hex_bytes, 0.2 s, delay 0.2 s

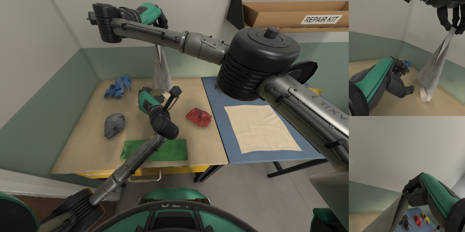R -68 159 535, 34 73 59, 36 -68 64, 0, tips 15 49 120, 22 55 125, 4 54 125, -13 50 122, -28 52 109. L -82 340 380, 16 49 86, 91 27 -32, 42, tips 15 -18 124, 21 -75 125, 4 -75 125, -13 -75 122, -28 -78 110. Base. Head 0 46. Camera 1299, 0 79 61, 100 0 0

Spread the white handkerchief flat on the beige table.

80E7F38058197CF820FFF8008008008008008008008008008008008008008008007F884080B8448A66A4912800800800800800800800800800800800800800800800800800800800800
